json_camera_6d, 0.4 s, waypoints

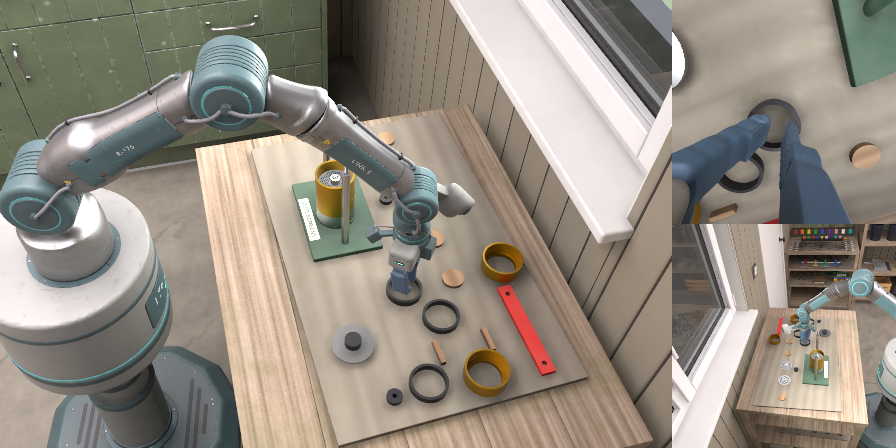R 141 106 1398, 1 62 78, 41 -72 56, 19. Base. Camera 1182, 0 -64 -77
{"arm": {"position": [0.141, 0.106, 1.398], "rotation": [-0.912, -0.313, 0.266, 0.411, -0.717, 0.563], "gripper": 0.019}, "base": [0.000, 0.000, 0.000]}

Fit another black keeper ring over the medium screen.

{"arm": {"position": [0.141, 0.115, 1.410], "rotation": [-0.915, -0.303, 0.266, 0.402, -0.722, 0.563], "gripper": 0.037}, "base": [0.000, 0.000, 0.000]}
